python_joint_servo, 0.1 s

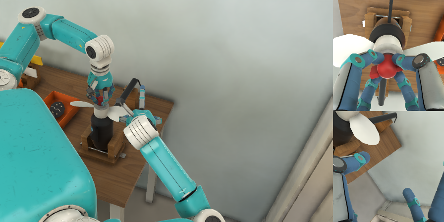R joints 64 27 -44 129 -134 80 -50, 393 49 1106, 46 69 -56, 83 -55 0, 70, tips 0 -42 123, 96 0 108, 0 41 123, -92 0 112. L joints 79 71 -60 127 -78 95 -109, 354 246 1048, 0 1 -100, -100 5 0, 22, tips 0 16 123, 17 0 123, 0 -20 123, -17 0 123. Torso joints 459. Base. Camera -68 -611 1877, 48 56 -67, 81 -57 10
right.servo_j([1.111, 0.467, -0.764, 2.250, -2.342, 1.390, -0.871])
right.gripper.move(0.070)
right.move_thumb(0.000, -0.042, 0.123)
right.move_index(0.096, 0.000, 0.108)
right.move_middle(0.000, 0.041, 0.123)
right.move_ring(-0.092, 0.000, 0.112)
left.servo_j([1.383, 1.239, -1.042, 2.219, -1.364, 1.657, -1.899])
left.gripper.move(0.022)
left.move_thumb(0.000, 0.016, 0.123)
left.move_index(0.017, 0.000, 0.123)
left.move_middle(0.000, -0.020, 0.123)
left.move_ring(-0.017, 0.000, 0.123)
torso.move(0.459)
base.move(0.000, 0.000, 0.000)

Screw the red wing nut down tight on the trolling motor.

right.servo_j([1.110, 0.467, -0.764, 2.248, -2.342, 1.388, -0.873])
right.move_thumb(0.000, -0.041, 0.123)
right.move_index(0.097, 0.000, 0.108)
right.move_middle(0.000, 0.042, 0.123)
right.move_ring(-0.096, 0.000, 0.108)
left.servo_j([1.386, 1.236, -1.043, 2.212, -1.362, 1.659, -1.876])
left.gripper.move(0.008)
left.move_thumb(0.000, 0.014, 0.122)
left.move_index(0.014, 0.000, 0.122)
left.move_middle(0.000, -0.016, 0.122)
left.move_ring(-0.014, 0.000, 0.122)
